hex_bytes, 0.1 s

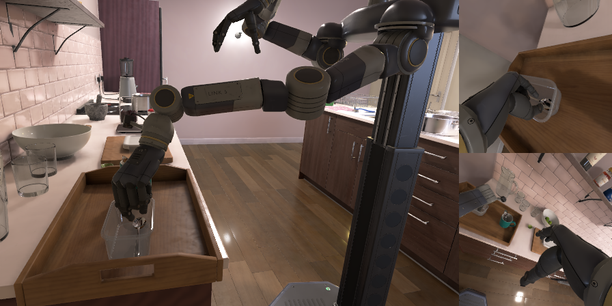R 20 -48 900, 0 100 0, -99 0 -11, 96, tips 15 -12 123, 21 106 124, 4 106 125, -13 107 122, -28 104 102. L -178 303 556, 10 99 2, 51 -7 86, 7, tips 15 -31 124, 16 -62 125, 6 -43 74, -10 -40 66, -21 -39 60. Camera 361, 2 28 96, 100 -5 0

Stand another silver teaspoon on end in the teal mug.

8008008008008008000008008008008008008008008008008008008008008008008037FE849800800800EF6800800800800800800800800800800800800800800800
